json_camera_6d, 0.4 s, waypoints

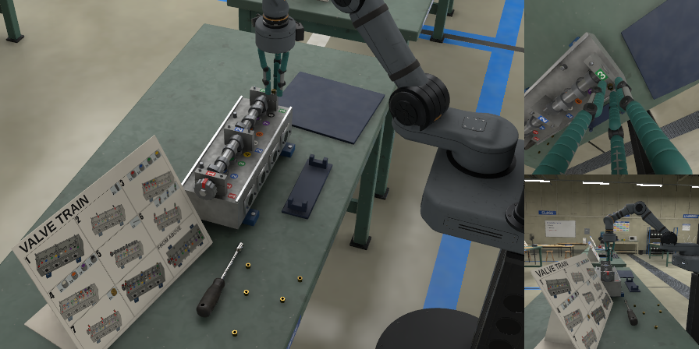R 33 -227 2003, 0 75 66, 26 -64 73, 20. Base. Camera 1320, 1 -75 -66
{"arm": {"position": [0.033, -0.227, 2.003], "rotation": [-0.964, -0.174, 0.199, 0.264, -0.635, 0.726], "gripper": 0.020}, "base": [0.000, 0.000, 0.000]}

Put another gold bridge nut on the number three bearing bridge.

{"arm": {"position": [0.030, -0.235, 1.979], "rotation": [-0.980, -0.133, 0.148, 0.199, -0.645, 0.738], "gripper": 0.020}, "base": [0.000, 0.000, 0.000]}
